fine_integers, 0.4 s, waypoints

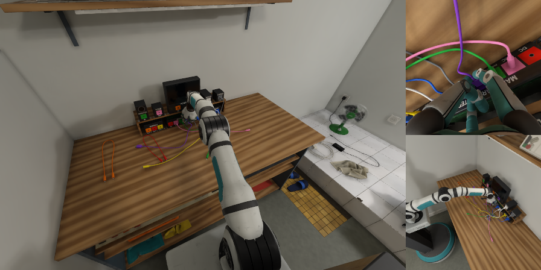R 872 -113 39, 35 6 -94, 93 5 35, 30, tips 0 28 100, 9 -1 147, 15 11 147, -17 14 148, -10 -1 146. Base. Camera 18 152 734, 67 -30 -68, -41 -91 0
87181,-11270,3941,19825,21059,4186,2996,0,2778,9964,881,-141,14742,1507,1125,14701,-1717,1429,14811,-1011,-139,14602,0,0,0

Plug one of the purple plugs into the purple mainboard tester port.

86600,-11309,4048,19766,21050,4223,1720,0,2767,9896,332,956,14169,425,836,14219,-664,1292,14544,164,1543,13433,7,0,-1
